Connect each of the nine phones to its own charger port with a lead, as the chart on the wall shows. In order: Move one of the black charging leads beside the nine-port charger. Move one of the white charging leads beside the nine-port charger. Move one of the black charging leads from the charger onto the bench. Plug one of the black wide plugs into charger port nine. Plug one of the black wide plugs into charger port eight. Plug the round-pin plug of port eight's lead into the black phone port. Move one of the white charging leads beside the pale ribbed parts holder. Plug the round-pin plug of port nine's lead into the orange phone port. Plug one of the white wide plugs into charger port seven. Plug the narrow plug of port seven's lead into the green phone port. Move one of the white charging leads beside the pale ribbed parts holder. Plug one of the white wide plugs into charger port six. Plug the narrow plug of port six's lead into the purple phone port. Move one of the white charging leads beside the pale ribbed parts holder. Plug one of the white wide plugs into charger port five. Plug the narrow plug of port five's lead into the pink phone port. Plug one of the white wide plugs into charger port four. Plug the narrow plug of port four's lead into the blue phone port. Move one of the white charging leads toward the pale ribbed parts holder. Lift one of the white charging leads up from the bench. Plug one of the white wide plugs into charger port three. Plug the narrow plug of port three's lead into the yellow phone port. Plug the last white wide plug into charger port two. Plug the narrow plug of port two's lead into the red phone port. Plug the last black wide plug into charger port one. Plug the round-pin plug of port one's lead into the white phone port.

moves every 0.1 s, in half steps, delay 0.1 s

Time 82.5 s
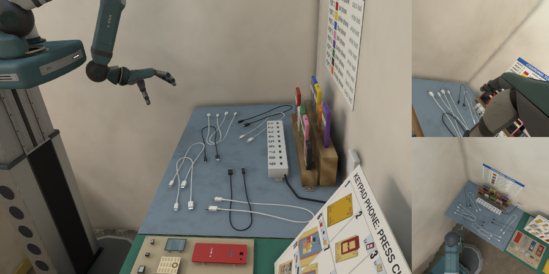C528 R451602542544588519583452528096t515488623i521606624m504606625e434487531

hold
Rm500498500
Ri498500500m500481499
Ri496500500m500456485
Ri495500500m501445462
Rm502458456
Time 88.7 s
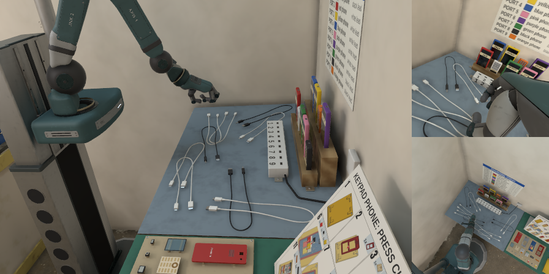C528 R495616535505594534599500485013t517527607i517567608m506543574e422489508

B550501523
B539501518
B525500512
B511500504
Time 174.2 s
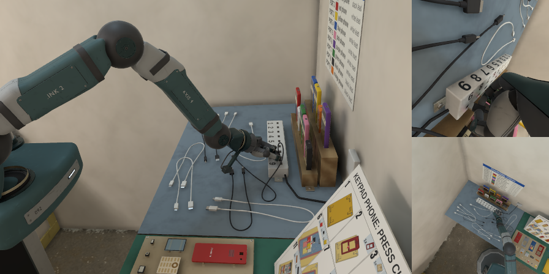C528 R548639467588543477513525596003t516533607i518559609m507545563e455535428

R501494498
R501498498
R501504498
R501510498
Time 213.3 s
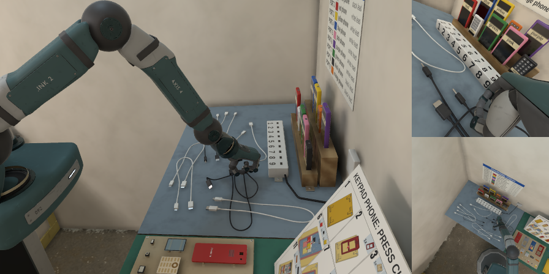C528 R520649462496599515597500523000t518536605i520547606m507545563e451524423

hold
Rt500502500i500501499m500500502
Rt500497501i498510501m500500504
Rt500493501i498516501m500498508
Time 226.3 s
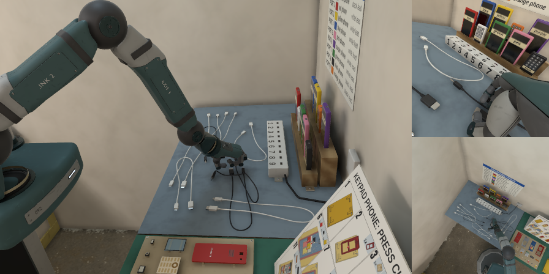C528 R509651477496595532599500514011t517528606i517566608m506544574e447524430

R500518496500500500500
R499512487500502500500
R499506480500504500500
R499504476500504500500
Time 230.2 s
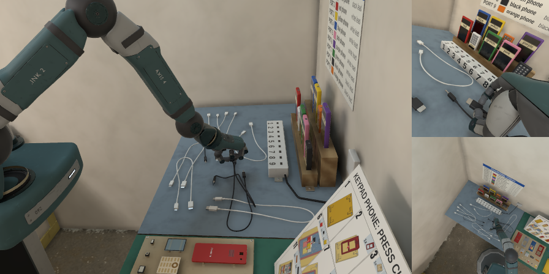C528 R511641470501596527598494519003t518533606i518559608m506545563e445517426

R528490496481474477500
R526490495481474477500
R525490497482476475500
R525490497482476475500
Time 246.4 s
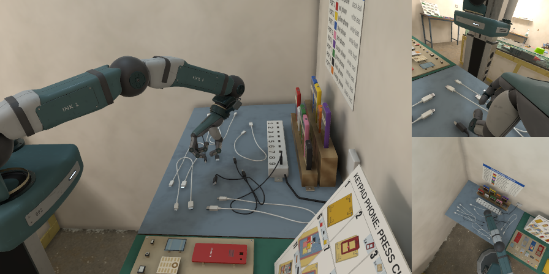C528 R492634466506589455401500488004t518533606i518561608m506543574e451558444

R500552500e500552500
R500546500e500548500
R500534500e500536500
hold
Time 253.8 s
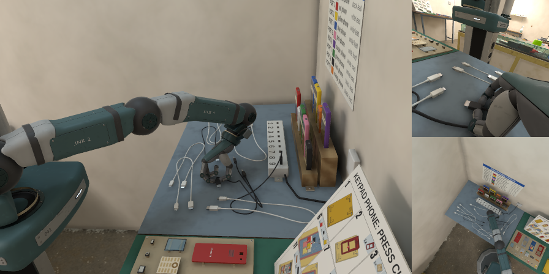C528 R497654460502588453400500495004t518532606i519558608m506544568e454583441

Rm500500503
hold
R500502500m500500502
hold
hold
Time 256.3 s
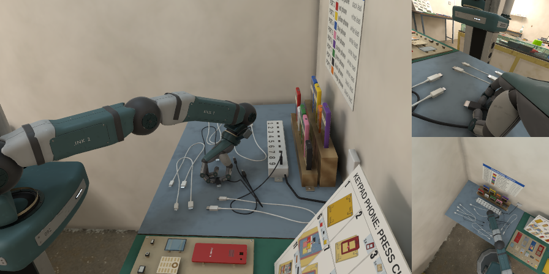C528 R497654460502588453400500495003t518533606i519558608m506543571e454583441

R500492500m500500497
R498484499m500500497
R496476498t500506497i501492496m500500497
R493470495t500503498i501494498m500500497
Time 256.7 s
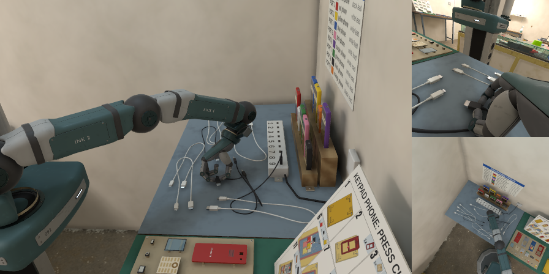C528 R497652460502588453400500495003t518533607i519558608m507543567e454581441

R488462493m500500497
R484458491m500501498
R488472493i501494497
hold
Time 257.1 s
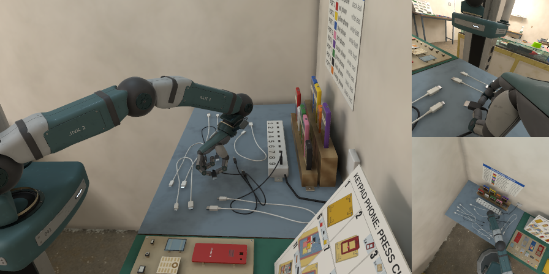C528 R494645459503588453400500495003t518533607i519558609m507544564e453569441

hold
hold
hold
hold
R502482501499502497500
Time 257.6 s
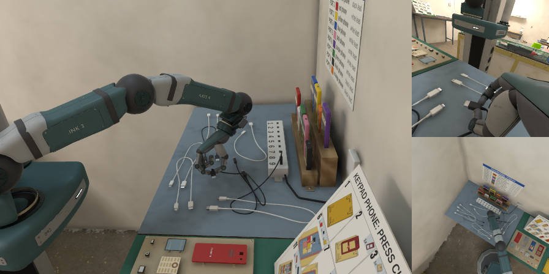C528 R494644459502588453400500495003t518533607i518558609m507544564e453567441

R501468503499504493500
R499474502498512484500
R499490502495518476500
R501498503494524472500
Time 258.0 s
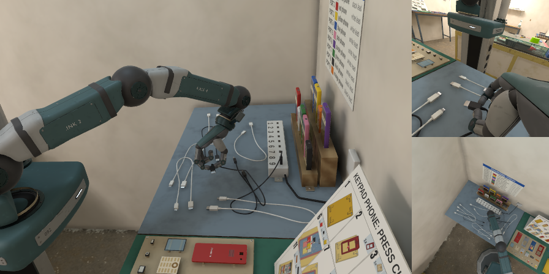C528 R494640459507587451400508500003t518533607i518558609m507544564e452562440

R503500503494526472500
R501500503496526472500t500504498
R501500503497528471500
R501500503499528471500
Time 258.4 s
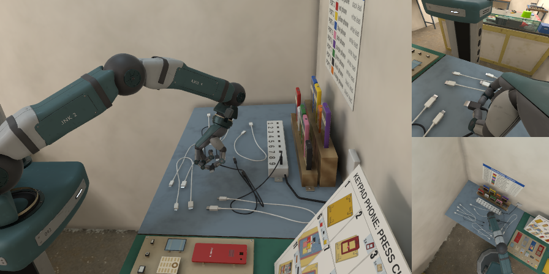C528 R495640460514583446406528517003t518533607i518558609m507544564e450554439

R502500501498528473500t500505497i501493496m500501499
R504500502500530474500t500504498i501494497
R504500502502530475500
R504500502502530475500
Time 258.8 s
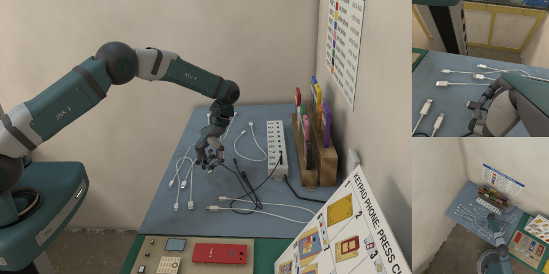C528 R495640461518579442419545536004t518533607i518558609m507545563e447547438

R504500502503532477500
R504498502503532477500
R502498501505532478500
R502500501505532478500
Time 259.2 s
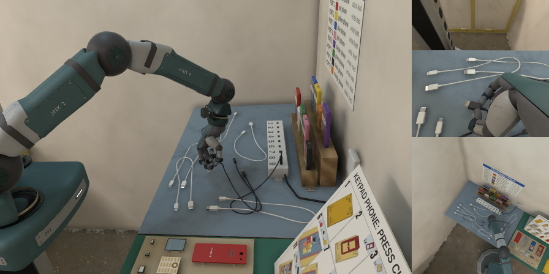C528 R496640461518577439437557553004t518533607i518558609m507545563e445541436

R504500502507532479500
R504498502507532479500
R502498501508532480500
R502498501508534482500
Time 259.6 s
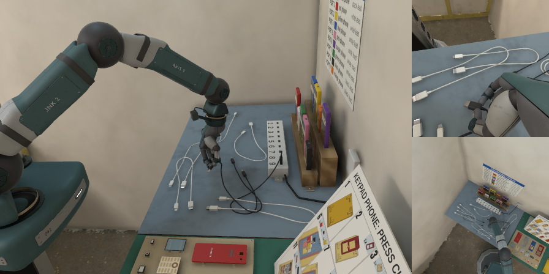C528 R496640462515577438461562568004t518533607i518558609m507545563e442535433

R502500501509534482500
R502498501511534483500
R502498501511532483500
R502498501513534484500
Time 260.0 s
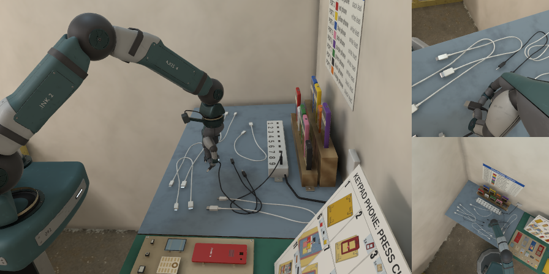C528 R496640462510579440483561578004t518533607i518558609m507545563e440530431

R502498501513534484500
R499498502515534485500
R499498502515532485500
R500500500516532487500
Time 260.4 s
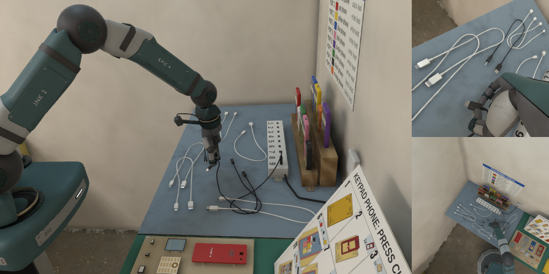C528 R496640463505584447513552584004t518533607i518558609m507545563e437525428

R502500501516534487500
R502498501518534488500
R499498502518532488500
R499500502520532489500
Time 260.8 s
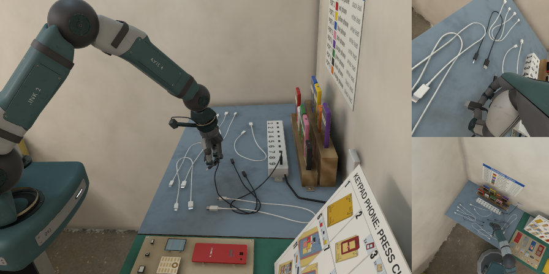C528 R496640463501590456537540584004t518533607i518558609m507545563e434521425

R500500500520532489500
R500500500522530489500
R500498500522530489500
R498498499523530490500
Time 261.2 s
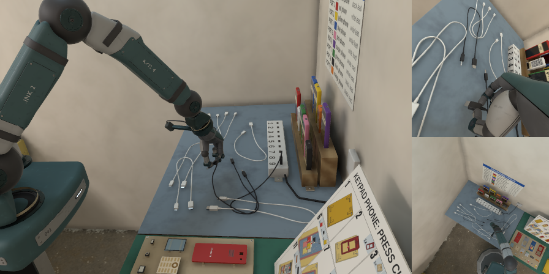C528 R496640464500595470558524578004t518533607i518558609m507545563e432518423

R498500499523530492500
R500502500525530493500
R500506500525528493500
R498524499522524494500
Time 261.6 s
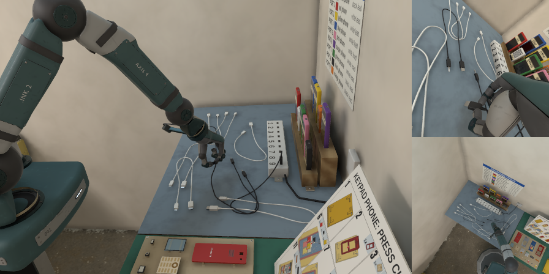C528 R496640465501599486575508566004t518533607i518558609m507545563e431516421

R498540499517516496500
R500542500508508497500
R500534500503502499500
R501524498
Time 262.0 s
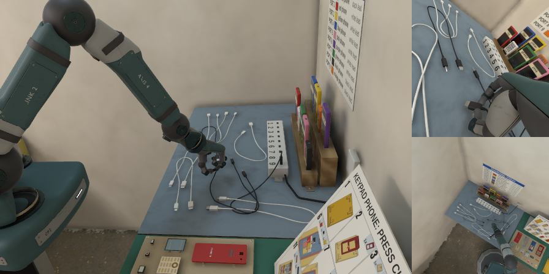C528 R496648465503600496581500558004t518533607i518558609m507545563e434519423

R501520498
R502516496
R502514494500502500500
R502508496
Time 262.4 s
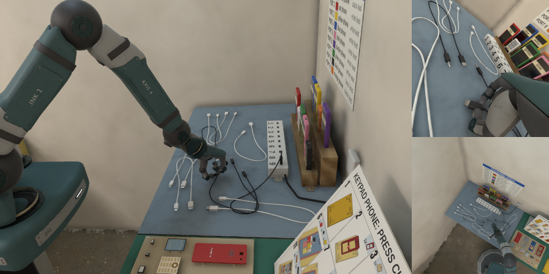C528 R496652465503600496581500558004t518533607i518558609m507545563e436522424

hold
hold
hold
Ri501493497
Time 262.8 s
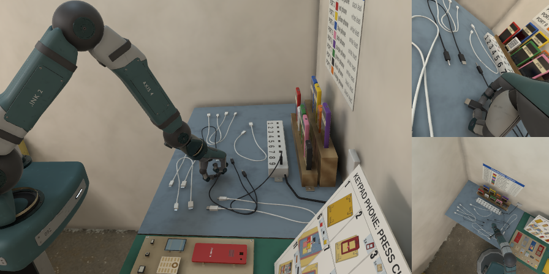C528 R496652464503600496582500557004t518533607i518558609m507545563e437523424

Rt500505497
R500492500
R500478500
R501466498i501493496
R501460498
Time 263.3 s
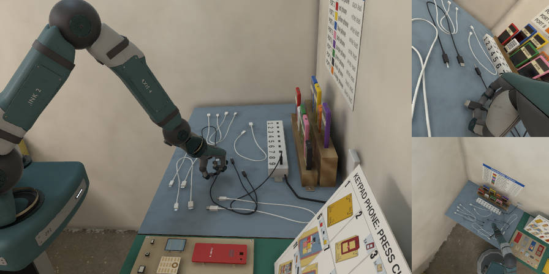C528 R496649464503600496582500558004t518533607i518558609m507545563e436522424

R500468500
R500484500
hold
hold
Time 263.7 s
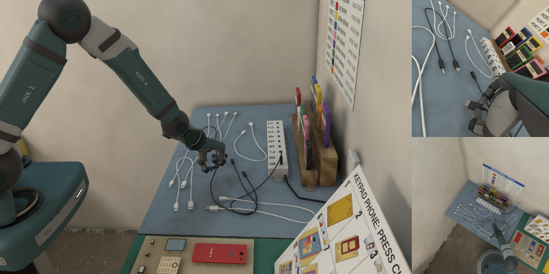C528 R496644464503600496582500558004t518533607i518558609m507545563e432518422

hold
hold
R499500502 B503500499
B506500499
B508500499
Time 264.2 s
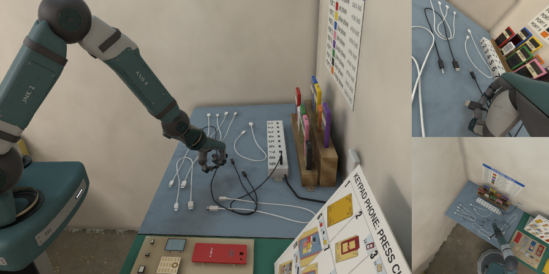C528 R497644464503600496582500558004t518533607i518558609m507545563e433518422

R501500498500500500500 B509500499
B509500500
B507500500
B504500499
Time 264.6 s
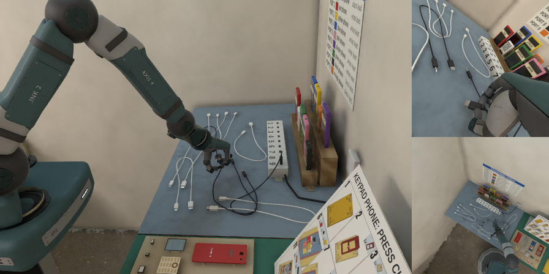C528 R501644464503600496582500558004t518533607i518558609m507545563e436518421

hold
hold
hold
B500500500
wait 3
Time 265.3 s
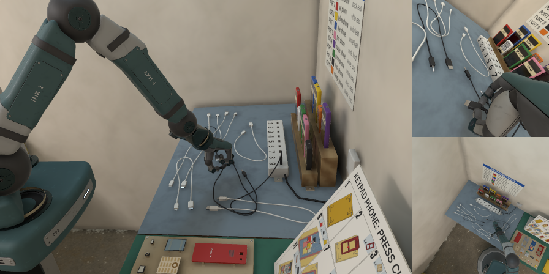C528 R501644463503600496582500557004t518533607i518558609m507545563e437518421

hold
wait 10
R510484502498494495500
R521472507496488490500
R533472509492480484500
